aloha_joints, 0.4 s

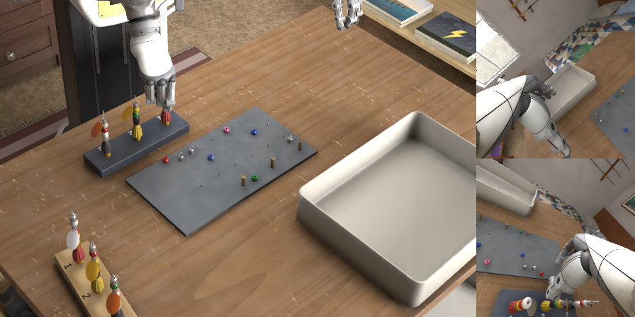R joints 108 70 -89 114 -103 78 -96, 576 -187 141, 0 1 -100, 97 -25 0, 13, tips 16 30 122, 18 72 124, 7 47 80, -11 44 71. L joints 99 54 -56 100 77 -98 65, 678 135 323, 0 0 -100, -100 0 0, 104, tips 9 10 133, 25 -112 135, 6 -113 135, -11 -113 131. Torso joints 571. Camera 1686 -809 1203, -58 43 -69, 56 83 5
[1.729, 0.939, -0.969, 1.748, 1.345, -1.703, 1.140, 1.00, 0.009, 0.010, 0.133, 0.025, -0.112, 0.135, 0.006, -0.113, 0.135, -0.011, -0.113, 0.131, 1.890, 1.215, -1.547, 1.985, -1.790, 1.357, -1.684, 0.13, 0.016, 0.030, 0.122, 0.018, 0.072, 0.124, 0.007, 0.047, 0.080, -0.011, 0.044, 0.071, 0.571]

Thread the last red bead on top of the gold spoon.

[1.729, 0.940, -0.969, 1.748, 1.345, -1.702, 1.140, 1.00, 0.009, 0.010, 0.133, 0.025, -0.112, 0.135, 0.006, -0.113, 0.135, -0.011, -0.113, 0.131, 1.874, 1.089, -1.612, 1.880, -1.832, 1.518, -1.454, 0.13, 0.016, 0.030, 0.122, 0.017, 0.071, 0.124, 0.007, 0.047, 0.080, -0.011, 0.044, 0.070, 0.571]
